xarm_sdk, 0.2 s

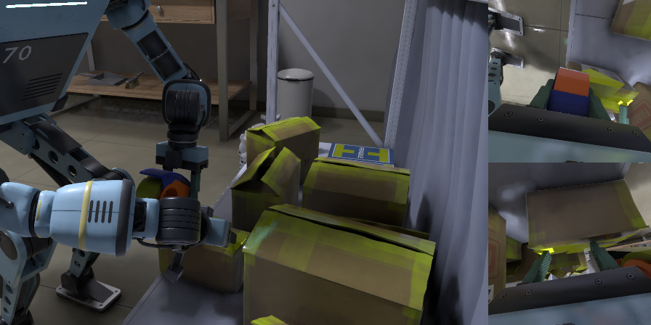R 512 62 418, -19 75 -63, -97 -24 0, 75. L 388 120 452, 2 -17 -98, 100 8 1, 58. Base. Camera 917 -535 899, -44 80 -40, 88 48 0
right.set_servo_cartesian([512.1, 62.3, 417.9, 179.8, 50.7, -76.2])
right.set_gripper_position(578)
left.set_servo_cartesian([388.3, 119.8, 452.3, 179.6, 10.1, 94.7])
left.set_gripper_position(445)
base.move(0.0, 0.0, 0.0)

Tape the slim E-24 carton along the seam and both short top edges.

right.set_servo_cartesian([510.9, 60.5, 411.6, 180.1, 49.9, -75.9])
left.set_servo_cartesian([387.9, 120.3, 453.2, 179.5, 10.6, 94.7])
left.set_gripper_position(372)
